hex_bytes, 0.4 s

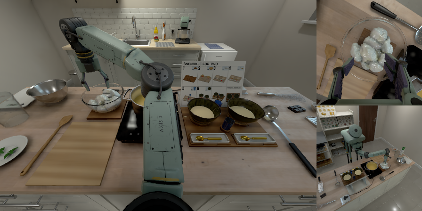R -309 302 514, -4 100 8, 89 0 45, 79. Base. Head 0 40. Camera 458, 0 64 77, 100 0 0

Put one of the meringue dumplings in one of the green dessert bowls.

7E97E8A4F80A72C8215A6800800800800800
